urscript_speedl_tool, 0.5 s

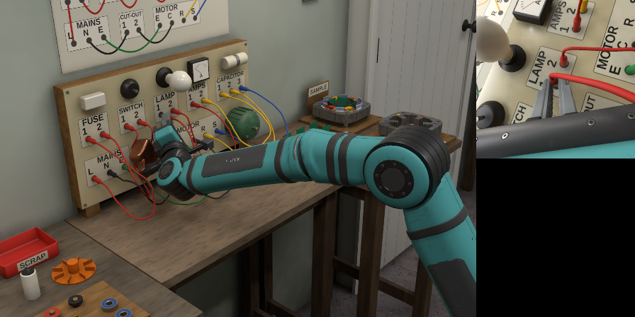R -197 523 1405, -20 -30 93, 35 86 36, 10. Base. Camera 723, -1 41 91, 100 3 0

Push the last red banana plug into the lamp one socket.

speedl(in_tool([-0.013, -0.001, 0.019, 0.00, -0.02, 0.00]), a=5)
rq_move(255)
set_base([0.000, 0.000, 0.000])
